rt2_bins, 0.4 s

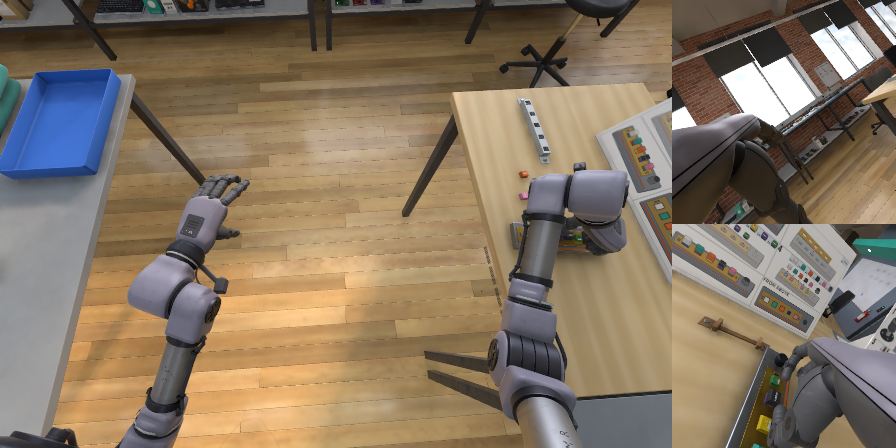R 536 -481 49, 0 0 -100, -4 -100 0, 19, tips 15 22 109, 23 68 109, 5 44 66, -11 41 60, -27 39 54. L 428 271 108, 63 -10 -77, -77 5 -63, 96, tips 15 12 123, 26 -105 124, 5 -106 125, -16 -106 122, -40 -102 103. Base. Camera 215 11 683, 36 7 -93, 20 -98 0

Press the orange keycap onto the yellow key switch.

0 140 133 135 128 128 177 197 128 129 128 128 128 128 128 128 132 128 127 131 128 128 130 128 128 128 128 128 128 0 128 128 128 128 128 128 128 128 128 128 128 128 128 128 128 128 128 128
